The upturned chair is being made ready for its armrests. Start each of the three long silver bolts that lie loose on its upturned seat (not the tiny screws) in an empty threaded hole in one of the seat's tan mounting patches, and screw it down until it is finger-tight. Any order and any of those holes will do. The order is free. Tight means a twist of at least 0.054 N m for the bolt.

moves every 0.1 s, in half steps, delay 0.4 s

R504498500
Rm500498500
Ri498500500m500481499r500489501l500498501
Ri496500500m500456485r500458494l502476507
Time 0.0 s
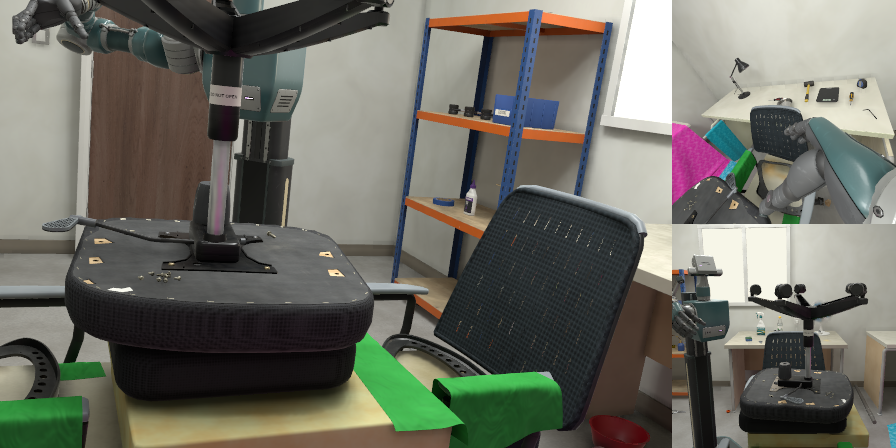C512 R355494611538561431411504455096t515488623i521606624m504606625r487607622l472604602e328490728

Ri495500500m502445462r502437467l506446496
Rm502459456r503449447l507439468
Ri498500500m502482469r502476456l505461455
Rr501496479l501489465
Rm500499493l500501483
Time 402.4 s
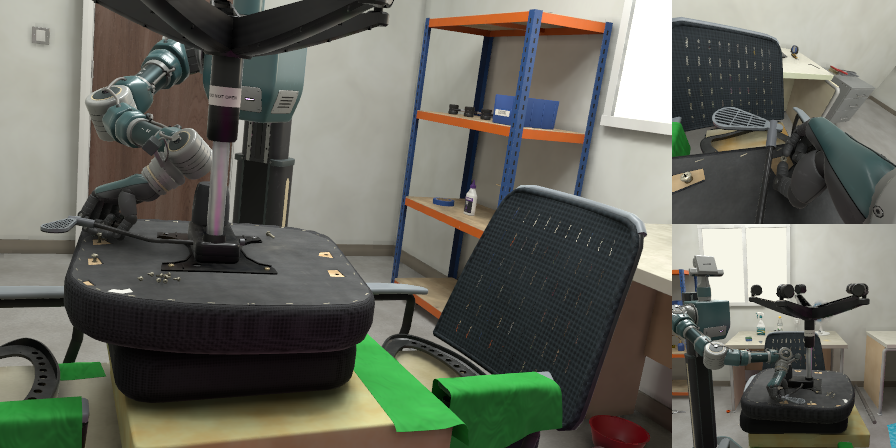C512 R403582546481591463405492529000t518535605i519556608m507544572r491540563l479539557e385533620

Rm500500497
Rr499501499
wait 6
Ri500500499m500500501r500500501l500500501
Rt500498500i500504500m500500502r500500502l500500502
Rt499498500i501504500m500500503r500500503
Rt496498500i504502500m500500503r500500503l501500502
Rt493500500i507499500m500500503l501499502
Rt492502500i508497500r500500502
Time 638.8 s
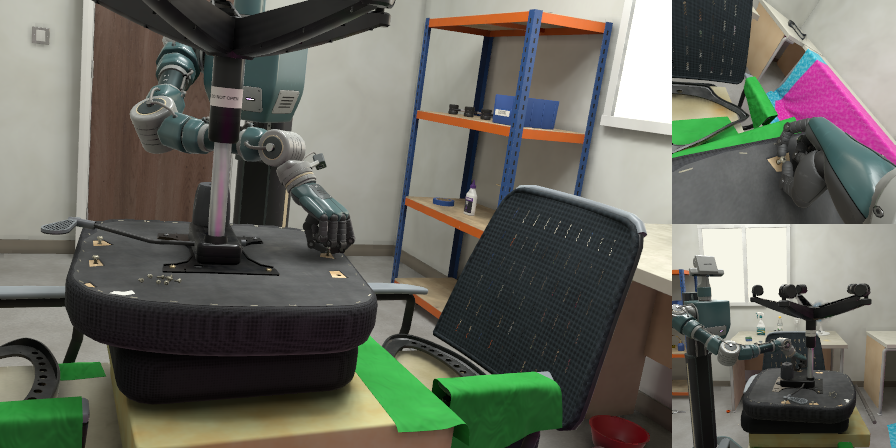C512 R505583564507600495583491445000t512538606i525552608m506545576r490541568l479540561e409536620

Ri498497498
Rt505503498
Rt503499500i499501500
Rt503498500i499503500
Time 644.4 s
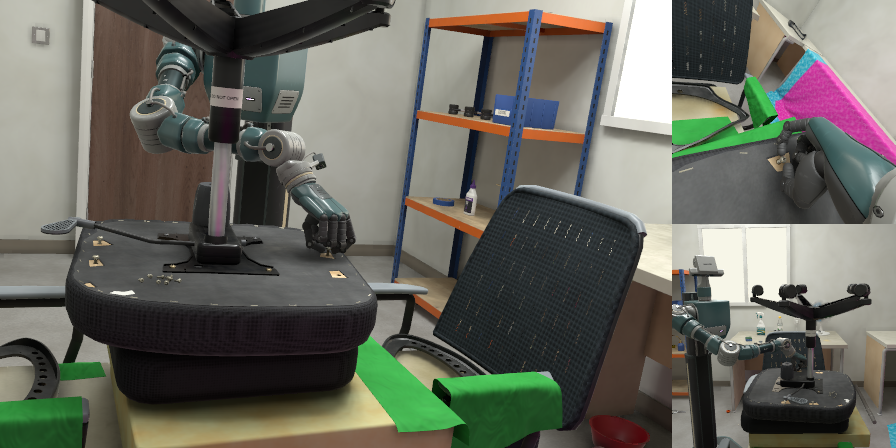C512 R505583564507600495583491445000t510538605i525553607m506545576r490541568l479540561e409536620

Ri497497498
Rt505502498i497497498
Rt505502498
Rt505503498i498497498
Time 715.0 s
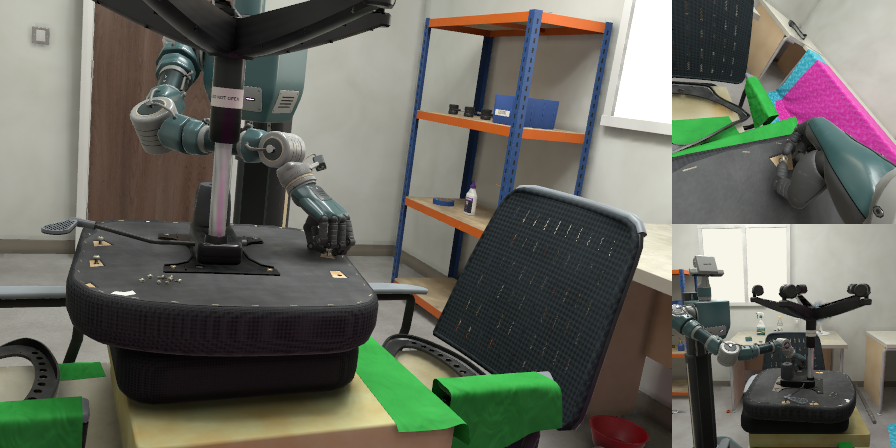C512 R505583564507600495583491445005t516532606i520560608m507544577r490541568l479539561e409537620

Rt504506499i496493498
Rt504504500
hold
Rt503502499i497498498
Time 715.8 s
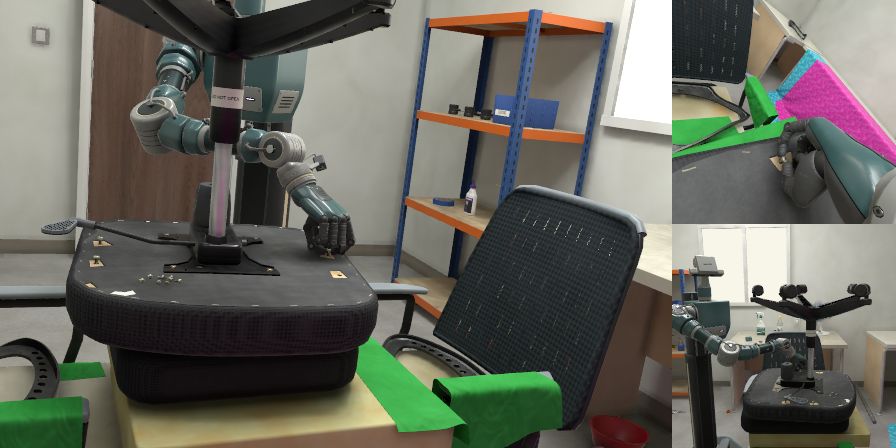C512 R505583564507600495583491445000t511537607i525552608m507544577r490541568l479539561e409537620

hold
Rt504503499
Rt502498500i499501500
Rt501497500i500504500
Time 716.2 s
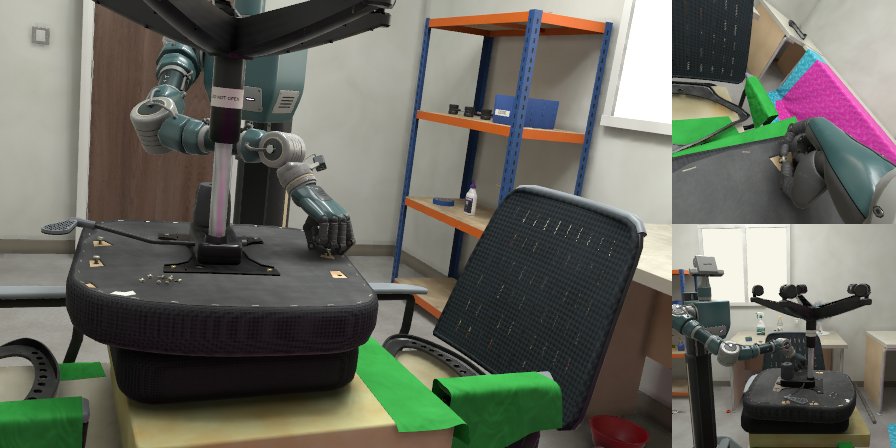C512 R505583564507600495583491445000t513536606i523554608m507544577r490541568l479539561e409537620

Rt501497500i501504500
Rt499498500i503503500
Rt495500500i505500500
Rt493501500i507498500
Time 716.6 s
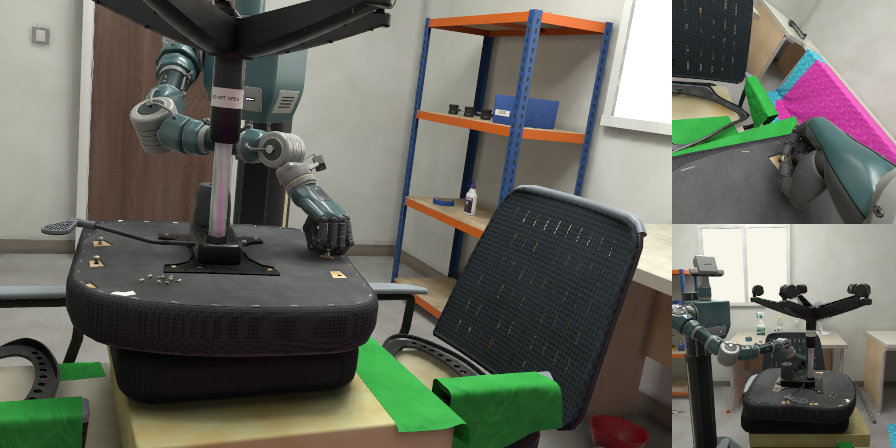C512 R505583564507600495583492445001t515535606i520556608m507544577r490541568l479539561e409537620

Rt493502500i505497500
Rt497502500i502496500
Rt501504500i498495499
Rt504506499i496493498
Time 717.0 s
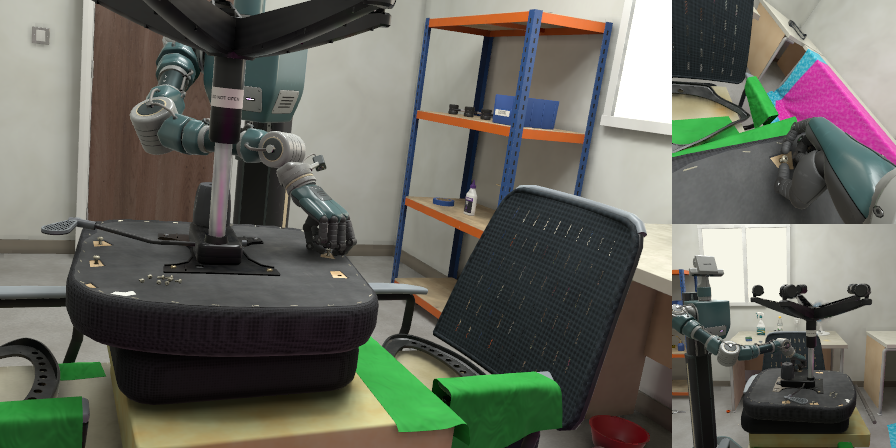C512 R505583564507600495583491445004t513533606i524559608m507544577r490541568l479539561e409537620

Rt505505499
hold
hold
Ri498497498
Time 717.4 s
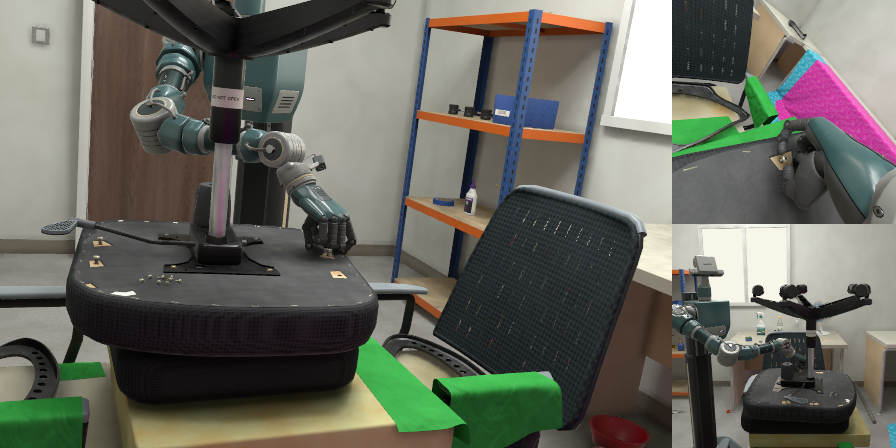C512 R505583564507600495583491445000t509536606i526554607m507544577r490541568l479539561e409537620

Ri497497498
Rt503502499
hold
Ri498497498
hold
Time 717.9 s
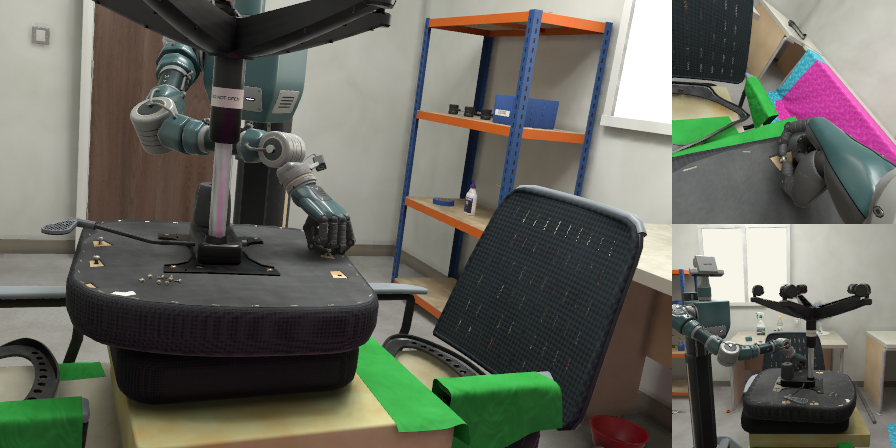C512 R505583564507600495583491445000t511538606i524553608m507544577r490541568l479539561e409537620

Rt501499500i500500499
Rt499498500i502502500
Rt498497500i503504500
hold
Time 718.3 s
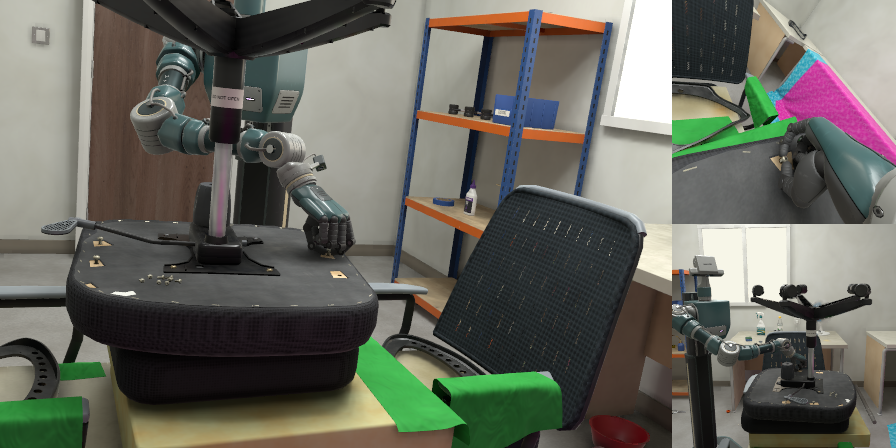C512 R506583564507600495583491445000t512537606i523554608m507544577r490541568l479539561e409537620

Rt498498500i503501500
Rt497500500
Ri502499500
Ri500498500
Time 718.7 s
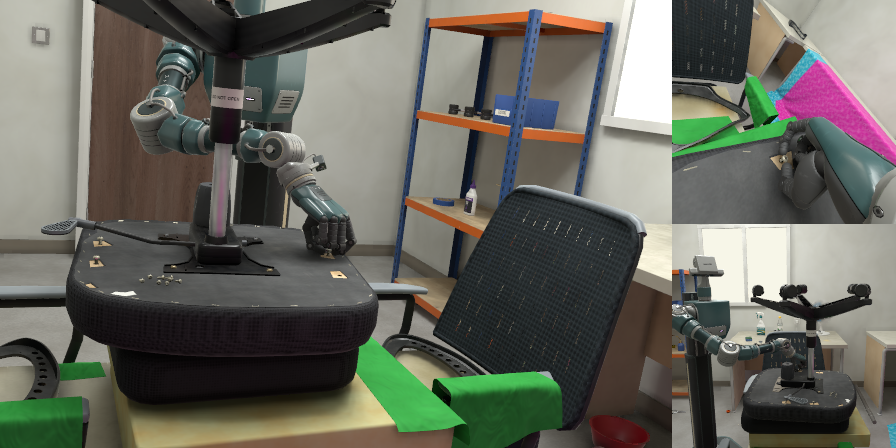C512 R505583564507600495583491445002t510534606i525557608m507544577r490541568l479539561e409537620

Rt501502500i498496499
Rt504505499i497494498
Rt505506499i496494498
Rt504504499
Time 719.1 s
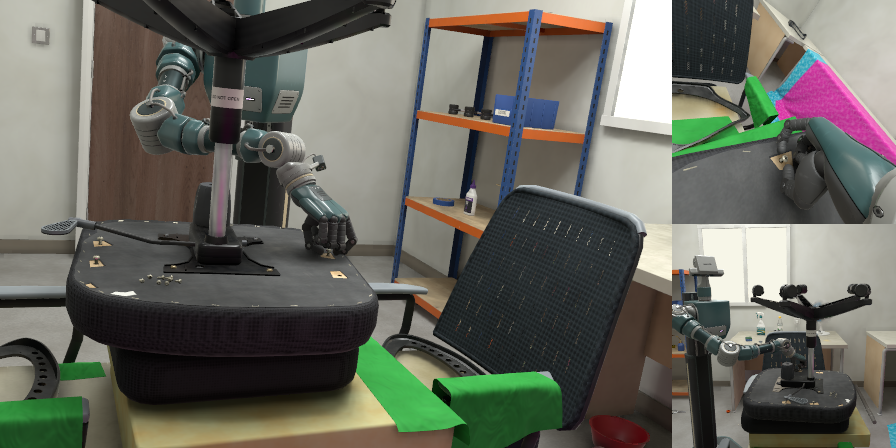C512 R505583564507600495583491445001t507535606i528557608m507544577r490541568l479539561e409537620

hold
hold
hold
Ri498497498
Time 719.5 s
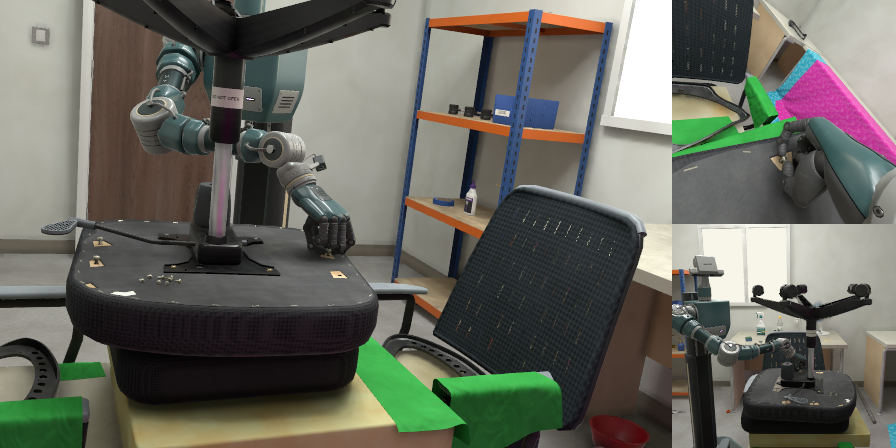C512 R505583564507600495583491445000t511538606i525553608m507544577r490541568l479539561e409537620

Rt503502499
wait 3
Rt501502499i499497498
Rt498499499i501500499
Rt496497500i503503500
Rt498497500i503504500
Rt501497500i500504500
Rt506497500i496504500
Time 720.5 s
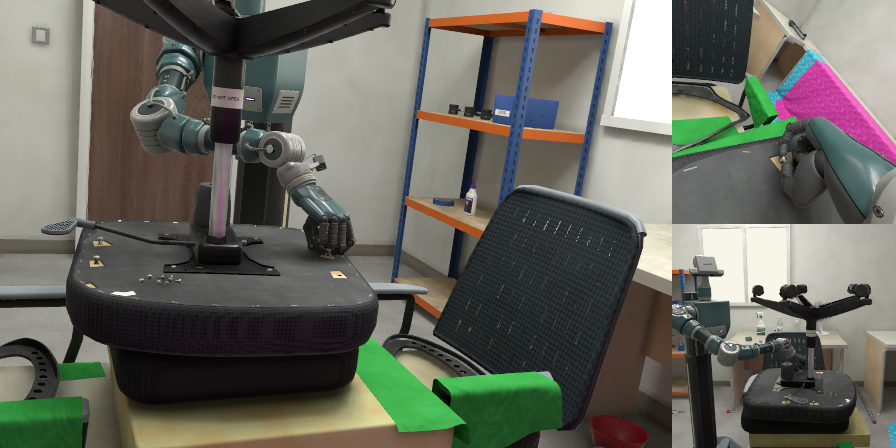C512 R505583564507600495583491445000t511537606i525554608m507544577r490541568l479539561e409537620

Rt508498500i493503500
Rt499500500i501500500
Rt499500500i501500500m500500499r500500499l500500499
Rt502499500i498502500m500499498r500500498
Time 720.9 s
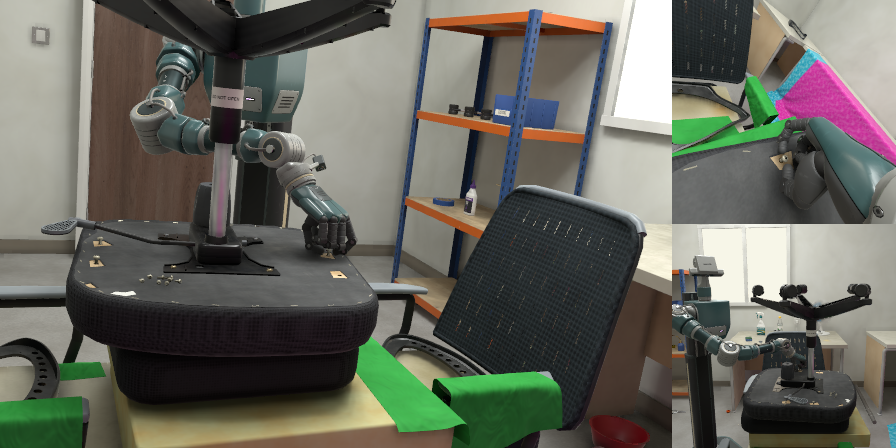C512 R505583564507600495583491445004t513533606i524559608m507544577r490541568l479539561e409537620

Ri494503500
Ri495503500l500500499
R500498500
R501498498t501499501
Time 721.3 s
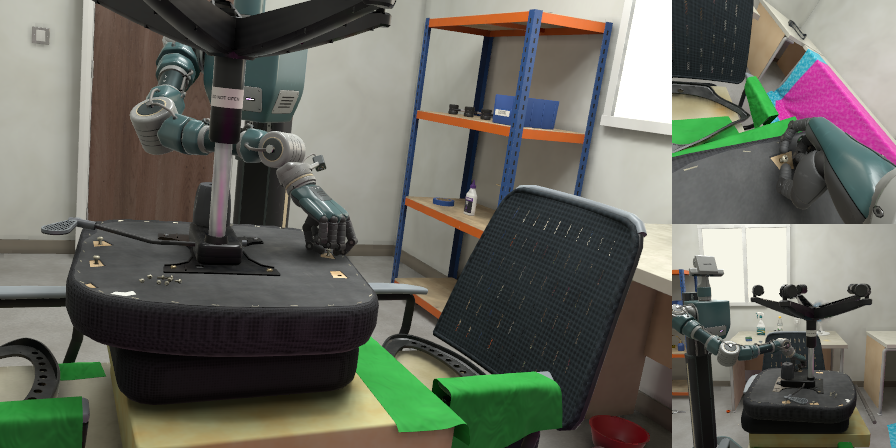C512 R505583564507600495583491445005t515532606i522561608m507544575r490541567l479539561e409537620

Ri499500500
hold
hold
Rt500504500i500496500
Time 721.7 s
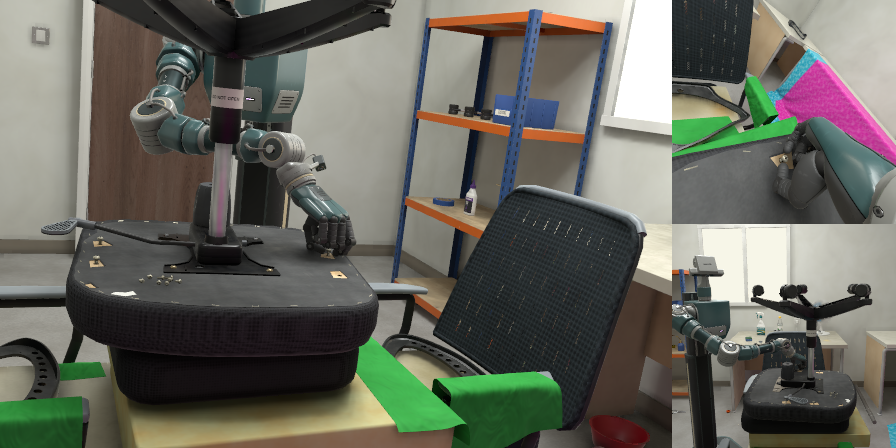C512 R505583564507600495583491445007t517532606i518563608m507543575r490541566l478540560e409537620

Rt500505500i500495500
hold
Rt500498500i500495500
Ri500495500
R502500501i500495500
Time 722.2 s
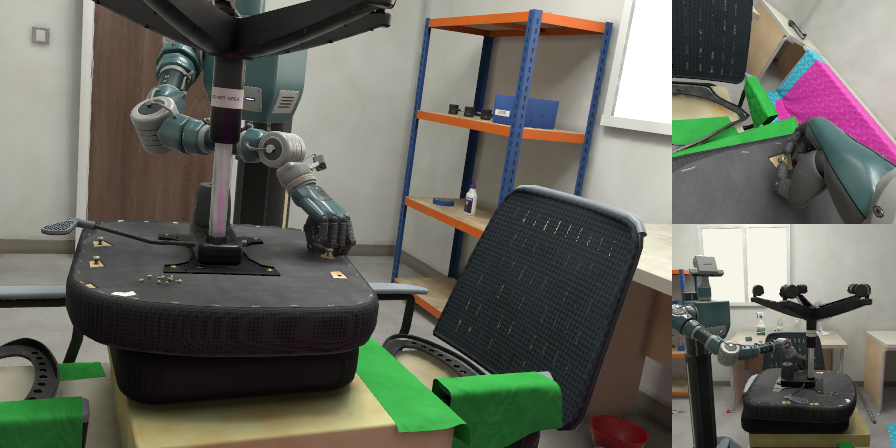C512 R505583564507600495583491445003t517534607i518560608m507543575r490541566l478540560e409537620

Rt501502498i501498498m499500499
Rt501507497i501495496m500500497r500500497l500500497
Rt501508497l501500497
Ri501494497m500500497r500500497
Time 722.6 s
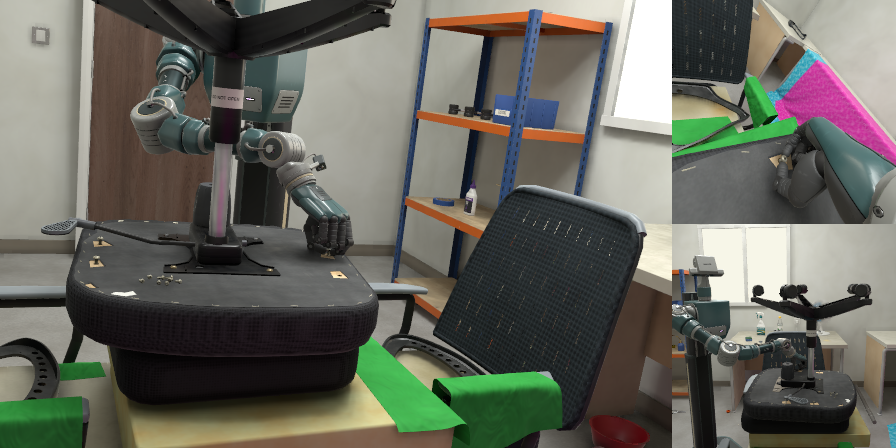C512 R506583564507600495583491445002t517532607i519555608m507543575r490541566l478540560e409536620

Rt500507497m500500497r500500497l501501498
Ri501493497m500500497l501500498
Rt501508497m500500497r500500497l500500498
Rm500500497r500500497l500500498
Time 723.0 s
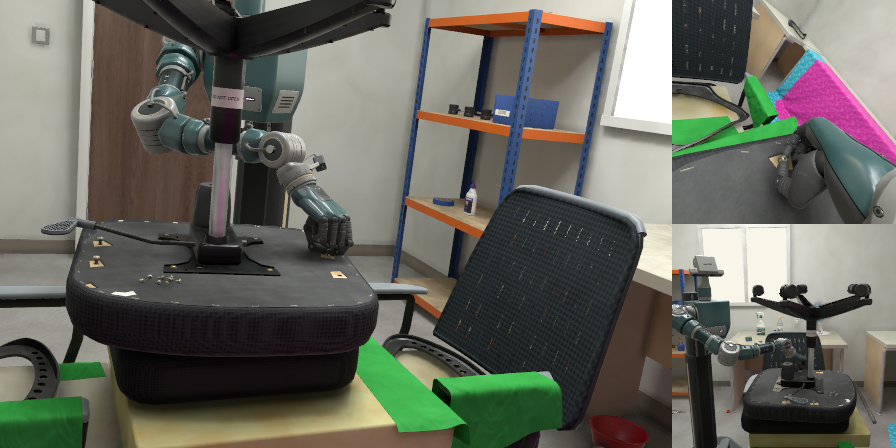C512 R505583564507600495583491445000t518534606i519554607m507544571r490541563l479540557e409537620

Rt501507497m500500497l500500498
Rt501505498i501495498m500500497r500501497l500501498
Rm500500497l500501498
Ri501495497l500501498
Rm500501498r499501498
